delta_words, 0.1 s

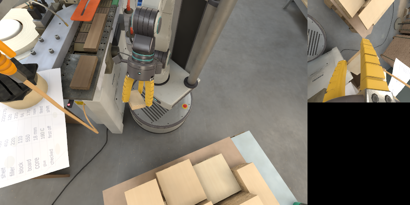R -44 453 237, -13 88 -46, -9 -47 -88, 68. Camera 1039, 3 90 44, 100 -3 0

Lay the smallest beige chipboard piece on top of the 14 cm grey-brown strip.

R left 33 up 42 away 28 tipaway 1 cw 6 close 19
